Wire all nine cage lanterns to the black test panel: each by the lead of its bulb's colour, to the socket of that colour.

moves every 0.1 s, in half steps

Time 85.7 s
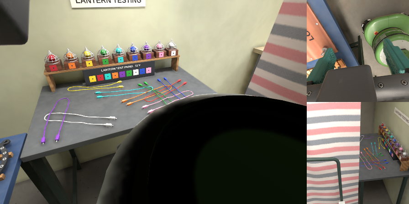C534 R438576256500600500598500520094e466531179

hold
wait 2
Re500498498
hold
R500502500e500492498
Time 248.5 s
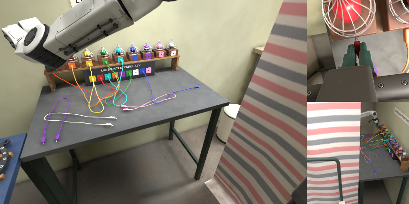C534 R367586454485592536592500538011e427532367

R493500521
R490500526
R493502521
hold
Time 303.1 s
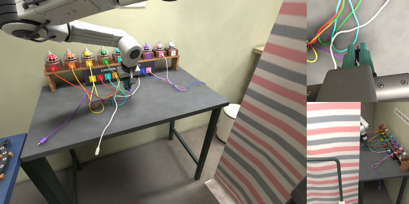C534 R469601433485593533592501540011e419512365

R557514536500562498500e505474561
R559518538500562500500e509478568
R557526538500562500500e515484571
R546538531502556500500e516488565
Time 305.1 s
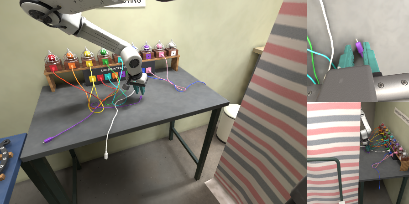C534 R484612441511593536596500470022e423505387

R497490493
hold
hold
R502510498500492500500e502514498
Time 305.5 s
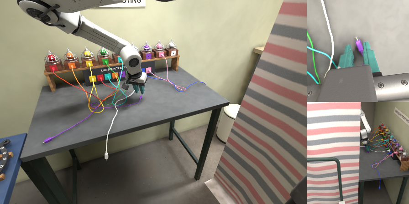C534 R483612440511593536596500471022e422504386

R503522497500484500500
R501530496500478500500
R498532498500476500500
R500528498500484500500
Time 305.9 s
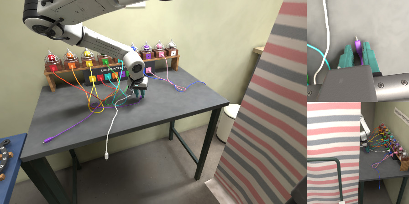C534 R484618440505593537599500486022e423514382

R500522498
R500512498500498500500
R500504498
hold
R500500500500500500478
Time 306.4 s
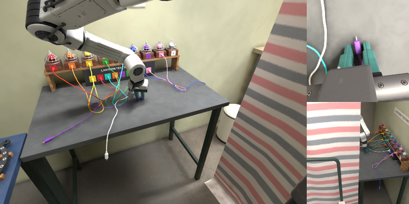C534 R484621439505593537599500488022e424517381

hold
hold
hold
hold
hold
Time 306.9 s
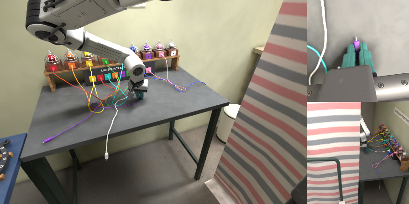C534 R484621440505593537599500488011e424517381

hold
hold
R501486504
R499470512500498502500
R497452524502494511500
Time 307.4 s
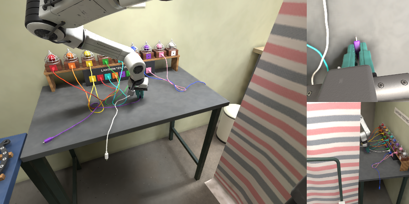C534 R484618441504593537599500488011e424516382

R490440537502486519500e507482534
R484440552502478527500e519486560
R478446563502474535500e533494579
R474460570501470539500e548502593
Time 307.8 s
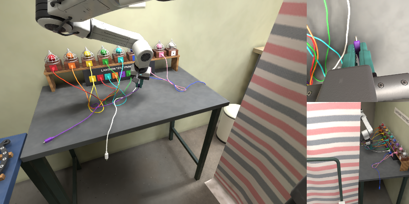C534 R480606451482591537598519502011e427513393

R471472573499468541500
R467484574496468542500
R463492574495470542500
R456502574492472537500e574512579
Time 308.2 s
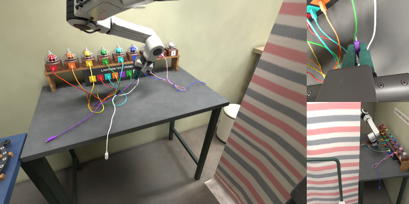C534 R473602467448581527585547523011e441515413

R451510573490476533500e571512566
R444520565495484521500e550514540
R443530559498492510500e530516519
R446532547e515516506
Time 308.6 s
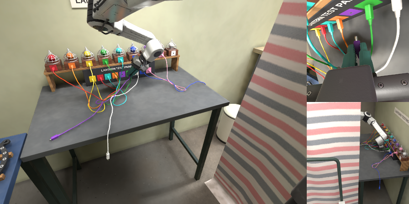C534 R462606481432572515573562531011e452518422

R456528533e506514499
R467522519
R477516511
R487508503
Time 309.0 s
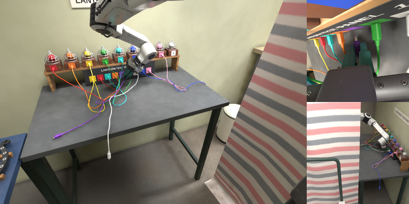C534 R454611486432572515573562531011e454521422

hold
hold
hold
R499498506
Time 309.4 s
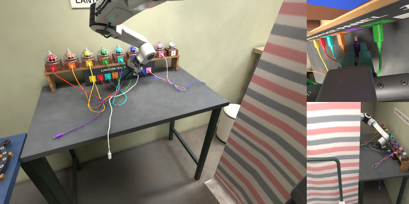C534 R454611486433572515573562530011e453521422

R495496511
R495498513
R495498511
R496500509
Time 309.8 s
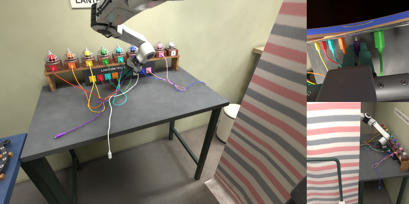C534 R453611489432572515573562530011e454521423

R496500509
R495500513
R492498519
R492500519
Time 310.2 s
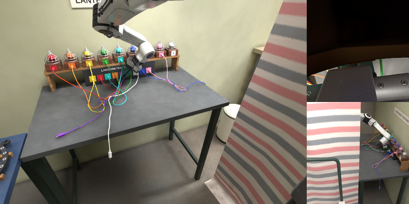C534 R452611491433572515573562530011e456521424

R492500517
R490500516
R490500516
hold
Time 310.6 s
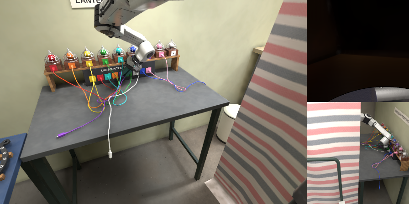C534 R452611491433573513572562531011e457521424

hold
R494500509
R497502503506504501511
R498502502
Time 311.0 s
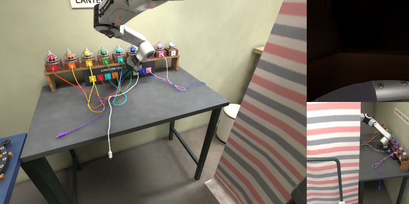C534 R452611491432572514572562531011e456521424

hold
hold
hold
hold
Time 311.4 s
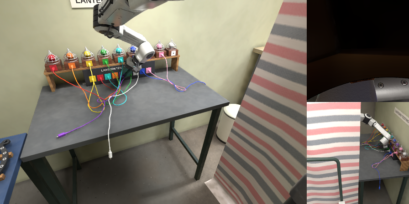C534 R452611491432572515573561531022e456521424

hold
hold
hold
R513484497
R528468494e496476507
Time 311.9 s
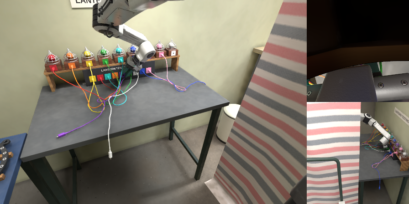C534 R454609491432572516573561531022e455521423

R545450490
R557436482
R557414476
R549396474500502500500e482438506
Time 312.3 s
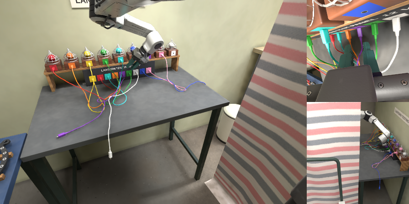C534 R465593487433572516573561531022e453513425

R546388480501510496500e475428501
R553394483502520492500e473430494
R578426481503528488500
R606462477502536484500
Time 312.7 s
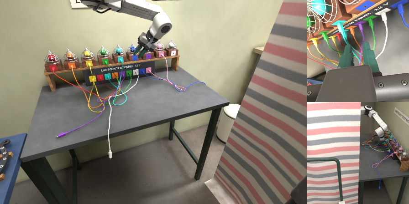C534 R479575483441576528581556519022e449500424

R619496482500542482500
R621512491500544482500e519508515
R622522497499546479500e521512515
R621526501497548479500e520518513
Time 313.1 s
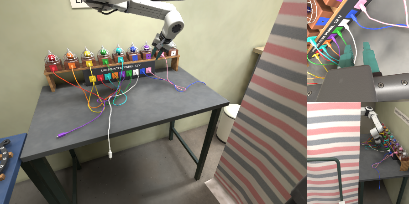C534 R505577481465583543590543490022e452501427

R618530504495550478500e520524511
R618530506495550478500e522524511
R616532506493550478500e524524512
R614534505490550479500
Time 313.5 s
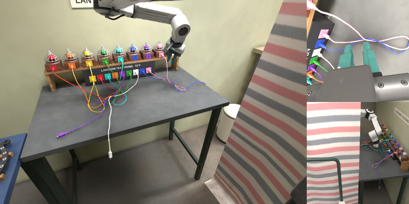C534 R530584482495589546585528455022e457506430

R614538505488550481500
R614540505486548482500
R612548505485548484500e557534521
R608554504485546486500
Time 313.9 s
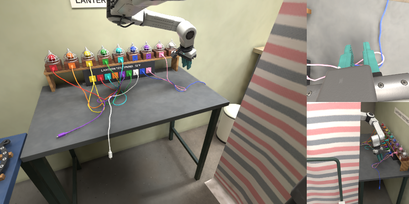C534 R554594483520592534566513426022e467513434

R600558504486542489500
R589562504488536491500
R571560504489528493500
R553554502493520496500
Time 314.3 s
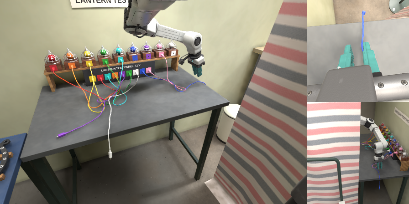C534 R572606483532593519546502411022e482524436

R534544502495512497500
R522532501497506497500
R510516502e514506501
hold
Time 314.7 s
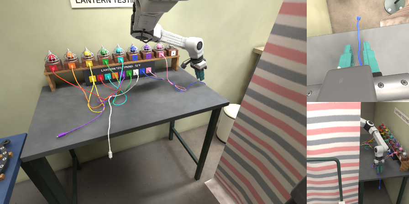C534 R576612484534593515542500409022e489529436

hold
R500500500
R500502500
R504512501499504506500
R506522501495508511500
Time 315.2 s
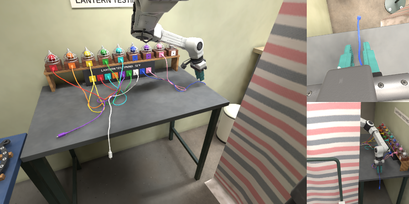C534 R576613484533593515541500409022e491529436

R506530499492510517500
R502532500494508517500
R502528500495506511500
R500524500499502506500
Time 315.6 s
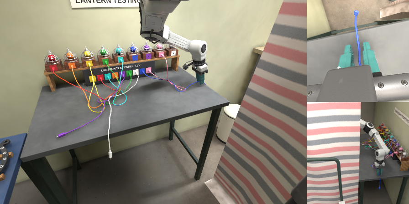C534 R577619484523597508536500407022e500530437

hold
R500504498
hold
R500500500500500500478
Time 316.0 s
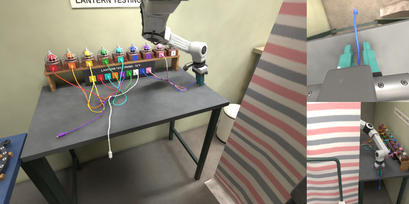C534 R577621484522597509536500407022e501531437

hold
hold
hold
hold
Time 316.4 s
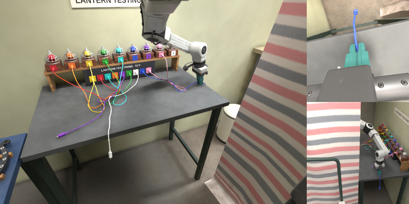C534 R577621484523597509536500407003e501531437

hold
hold
hold
R500480500500496500500
